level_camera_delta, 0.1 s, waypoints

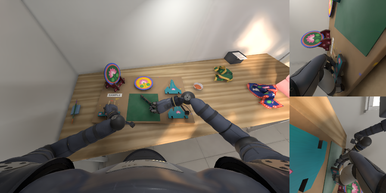R 62 574 322, -55 64 53, -70 -2 -71, 22, tips 15 28 124, 24 65 126, 7 65 125, -10 40 64, -21 40 59. L -242 594 275, -67 74 5, -3 3 -100, 14, tips 17 -24 106, 18 -64 108, 6 -43 71, -10 -40 63, -21 -39 57. Camera 616, 0 82 58, 100 0 0

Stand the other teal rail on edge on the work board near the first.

R504496496500500499501t500499500i500500500m500500500r500500501l500500500 L500496500500500499486t499496498i501509496m500500498r500500498l501500499
